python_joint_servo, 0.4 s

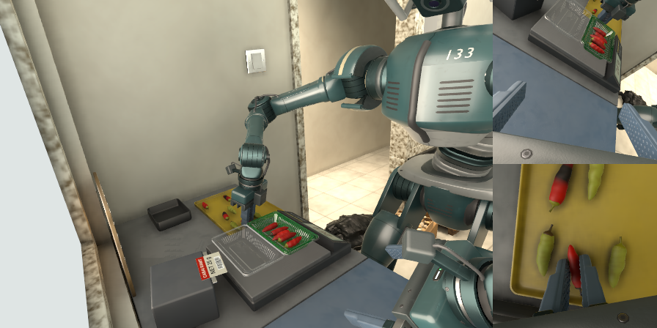R joints 67 55 -87 106 -118 85 121, 442 -293 20, 8 -21 -97, -92 -39 1, 13. L joints 43 44 -41 86 112 -76 131, 485 147 131, -5 -85 -52, -94 -14 32, 110. Torso joints 329. Base. Camera 780 341 438, -47 -82 -32, -84 52 -12
right.servo_j([1.176, 0.952, -1.527, 1.841, -2.063, 1.486, 2.118])
right.gripper.move(0.013)
left.servo_j([0.751, 0.775, -0.712, 1.507, 1.955, -1.332, 2.288])
left.gripper.move(0.110)
torso.move(0.329)
base.move(0.000, 0.000, 0.000)

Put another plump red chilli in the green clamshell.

right.servo_j([1.282, 0.979, -1.522, 1.956, -2.011, 1.519, 1.868])
right.gripper.move(0.010)
left.servo_j([0.750, 0.774, -0.713, 1.505, 1.954, -1.332, 2.286])
